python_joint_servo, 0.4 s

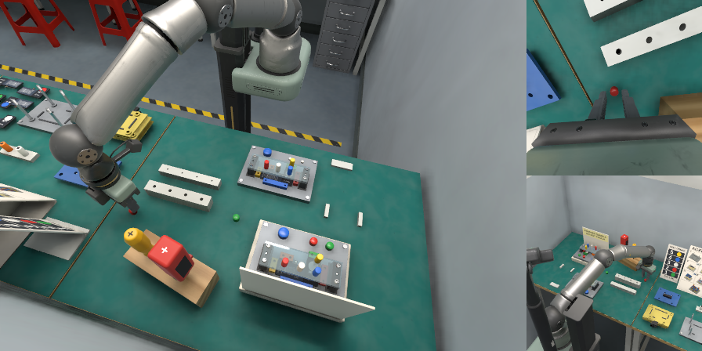R joints 104 62 -13 56 13 63 -11, -197 -645 862, 0 0 -100, 96 -27 0, 27. Torso joints 521. Base. Camera 184 -849 1440, -11 55 -83, 97 26 4
arm.servo_j([1.817, 1.084, -0.235, 0.981, 0.235, 1.102, -0.196])
arm.gripper.move(0.027)
torso.move(0.521)
base.move(0.000, 0.000, 0.000)

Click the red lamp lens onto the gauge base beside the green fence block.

arm.servo_j([1.821, 1.102, -0.234, 0.967, 0.237, 1.092, -0.196])
